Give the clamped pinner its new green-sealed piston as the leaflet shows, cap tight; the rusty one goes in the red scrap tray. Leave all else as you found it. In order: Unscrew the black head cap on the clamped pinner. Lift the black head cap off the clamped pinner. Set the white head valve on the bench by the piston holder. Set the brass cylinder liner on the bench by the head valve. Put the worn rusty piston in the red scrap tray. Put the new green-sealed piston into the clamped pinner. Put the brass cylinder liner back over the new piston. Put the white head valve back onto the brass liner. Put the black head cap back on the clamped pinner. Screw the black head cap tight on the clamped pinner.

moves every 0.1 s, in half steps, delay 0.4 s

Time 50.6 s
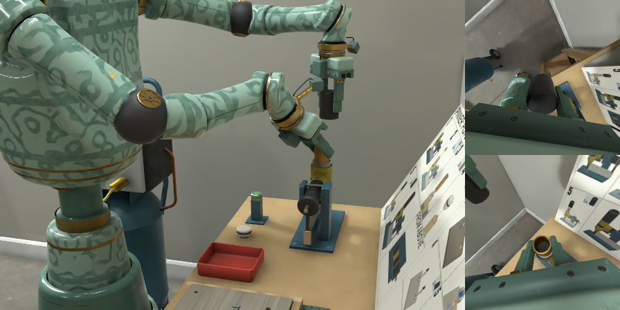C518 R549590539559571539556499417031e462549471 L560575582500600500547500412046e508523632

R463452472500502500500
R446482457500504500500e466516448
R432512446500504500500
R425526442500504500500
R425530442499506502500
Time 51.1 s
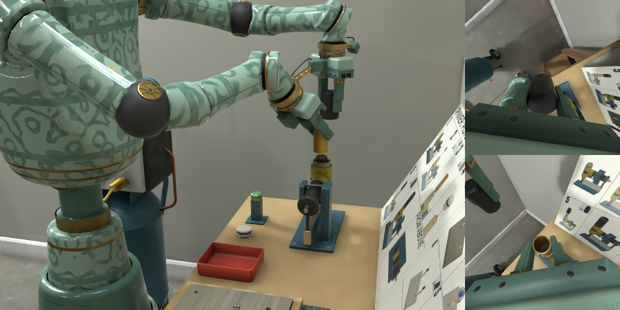C518 R548578538559571538556499417031e463545466 L561575582500600500547500412046e508523632

R427534443499506502500
R430540445500504500500
R443556455500504500500
R456574468502506501500e437532484
R472588481500506500500e449536505
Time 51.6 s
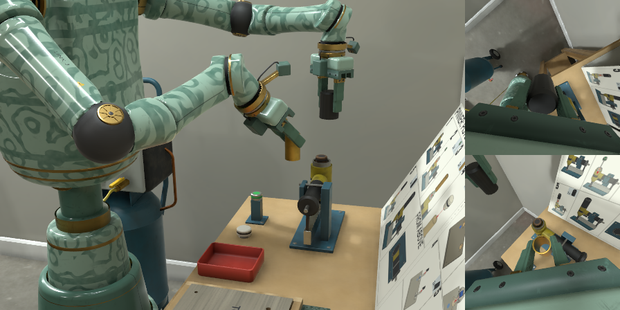C518 R530580524561571536552499414031e450551450 L560575582500600500547500412046e508523632

R485594489500506500500e463534515
R494594494500506500500
R495590497
R496570500
R497548498
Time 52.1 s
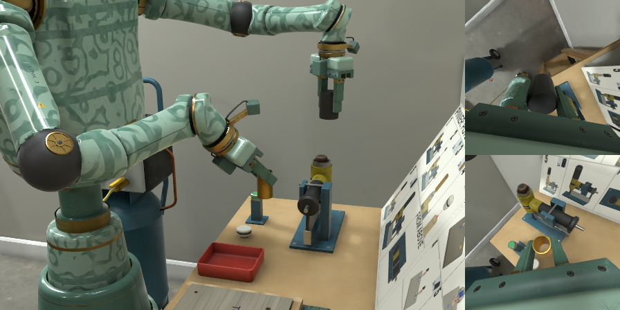C518 R516597513562571533547499412031e432558442 L560575582500600500547500412046e508523632

R498528499
R500516500
R499508502
hold
hold
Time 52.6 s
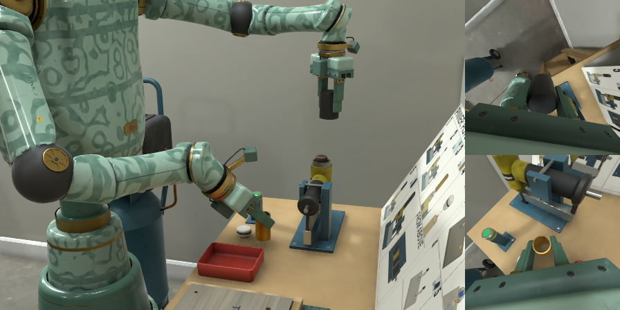C518 R515618512563571531545500411031e428564447 L560575582500600500547500412046e508523632

hold
R498500499500500500525
hold
hold
R500498500
hold
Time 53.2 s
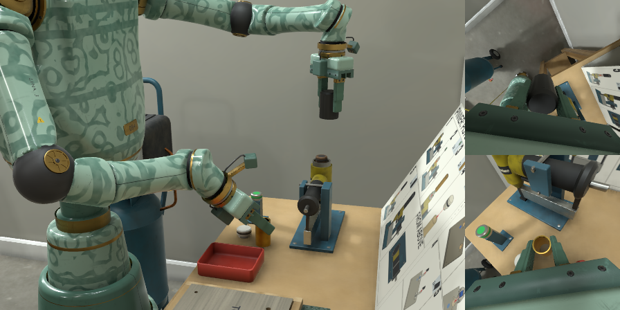C518 R515621512563571531545499411031e428564448 L560575582500600500547500412046e508523632

hold
hold
R498468499
R500436500
R501414503e509480480
R504400505500498500500e517476480
